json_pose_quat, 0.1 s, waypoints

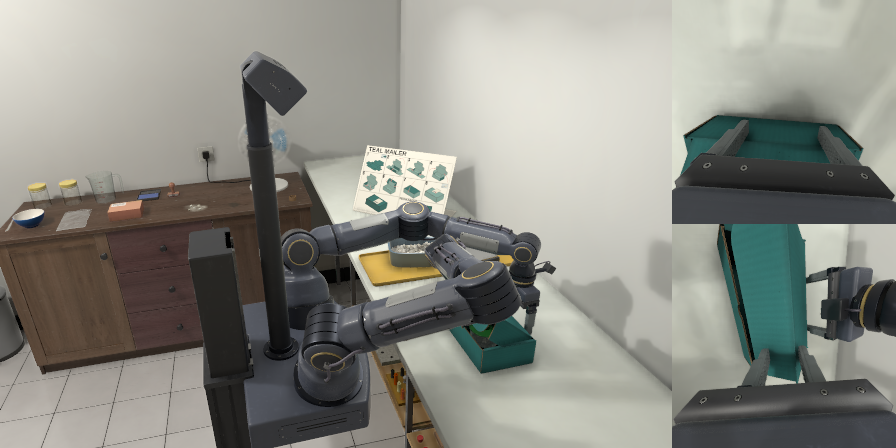R 496 -57 159, 54 0 -84, 84 0 54, 41. L 629 -8 67, 0 0 -100, 0 -100 0, 100. Base. Camera -96 -1046 935, 19 88 -43, 97 -23 -4
{"right": {"position": [0.496, -0.057, 0.159], "rotation": [0.202, 0.680, 0.676, 0.199], "gripper": 0.041}, "left": {"position": [0.629, -0.008, 0.067], "rotation": [0.002, 1.000, 0.000, 0.001], "gripper": 0.100}, "base": [0.000, 0.000, 0.000]}

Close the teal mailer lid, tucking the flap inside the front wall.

{"right": {"position": [0.491, -0.056, 0.144], "rotation": [0.256, 0.661, 0.658, 0.253], "gripper": 0.039}, "left": {"rotation": [0.002, 1.000, 0.000, 0.000]}}
